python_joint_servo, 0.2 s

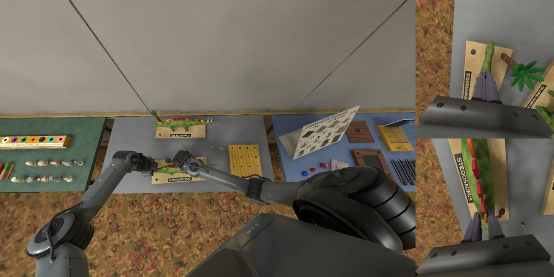R joints 5 -4 -36 82 14 -89 141, 394 -12 148, 0 -1 -100, 87 -49 0, 18. L joints 61 21 -101 61 -58 -13 9, 497 168 133, 0 0 -100, 87 -50 0, 3. Torso joints 708. Base. Camera 206 -31 996, 30 -20 -93, -56 -83 0
right.servo_j([0.084, -0.065, -0.626, 1.437, 0.246, -1.548, 2.469])
right.gripper.move(0.018)
left.servo_j([1.065, 0.365, -1.754, 1.066, -1.020, -0.235, 0.157])
left.gripper.move(0.003)
torso.move(0.708)
base.move(0.000, 0.000, 0.000)

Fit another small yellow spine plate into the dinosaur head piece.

right.servo_j([0.084, -0.065, -0.624, 1.435, 0.247, -1.543, 2.468])
left.servo_j([1.059, 0.358, -1.757, 1.051, -1.012, -0.234, 0.151])
left.gripper.move(0.000)
